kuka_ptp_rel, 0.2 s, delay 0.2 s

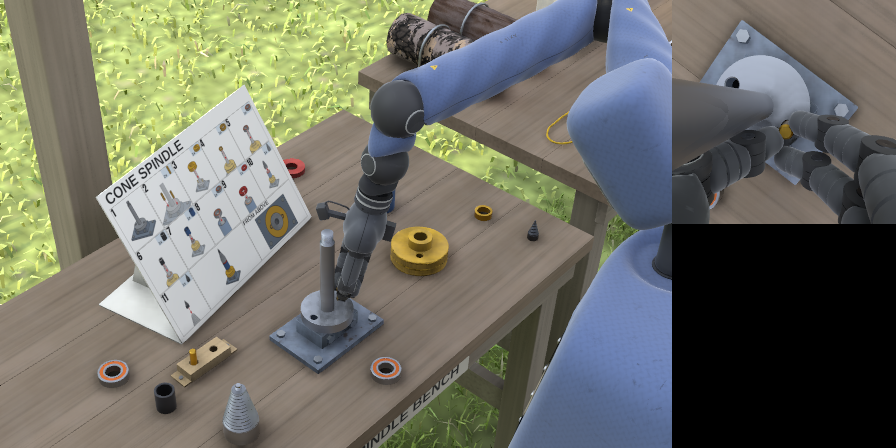R joints 101 45 -104 126 -68 -2 -133, 645 -131 89, 12 20 -97, 55 -83 -10, 0, tips 0 -12 175, 15 13 178, -15 3 175. Torso joints 570. Base. Camera -255 856 1297, 53 -57 -62, -73 -69 1

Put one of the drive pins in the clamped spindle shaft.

PTP_REL {A1 0.09, A2 -0.09, A3 0.10, A4 -0.12, A5 -0.09, A6 0.17, A7 0.01}
SET_thumb({thumb_x 0.0, thumb_y -8.1, thumb_z 3.0})
SET_index({index_x 0.0, index_y 12.9, index_z 5.9})
